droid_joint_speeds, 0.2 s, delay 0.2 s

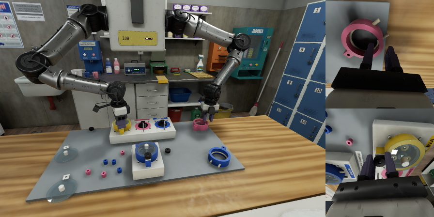R joints 51 35 -98 114 47 -77 -18, 331 -112 117, 0 0 -100, -97 -24 0, 26. L joints 45 71 -105 113 43 -47 54, 260 390 68, 0 0 -100, 16 99 0, 29. Torso joints 574. Base. Camera 1000 -37 504, -89 18 -42, 19 98 2

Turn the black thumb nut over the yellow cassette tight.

[-0.39, -0.01, 0.48, 0.00, -0.15, -0.26, 1.73, 1.00, 0.00, 0.00, 0.00, 0.00, 0.00, 0.00, 0.00, 0.70, 0.000, 0.000, 0.000, 0.00]
